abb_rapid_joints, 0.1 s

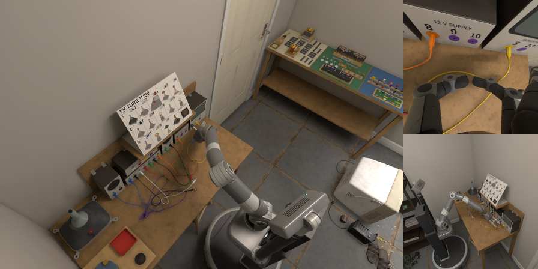R joints -28 41 -63 103 55 43 10, 708 -210 63, 50 -17 -85, 0 -98 20, 6, tips 0 -16 158, 30 125 157, 0 13 160, -30 119 162. Torso joints 532. Camera 117 593 1460, 33 -49 -81, -77 -63 7
MoveAbsJ [-28.3,40.6,-62.7,102.6,55.2,43.1,9.5], vmax, fine, tool0;
g_MoveTo 6.0;
Set_thumb [0.0,-16.3,158.0];
Set_index [30.3,124.8,156.7];
Set_middle [0.0,13.0,159.7];
Set_ring [-30.3,118.8,162.1];
Set_torso [532.2];

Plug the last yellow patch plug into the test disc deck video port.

MoveAbsJ [-26.6,41.8,-61.2,101.7,56.6,42.7,8.8], vmax, fine, tool0;
g_MoveTo 6.2;
Set_thumb [0.0,-16.9,158.1];
Set_index [30.3,124.7,156.0];
Set_middle [0.0,13.3,159.9];
Set_ring [-30.3,124.4,156.5];
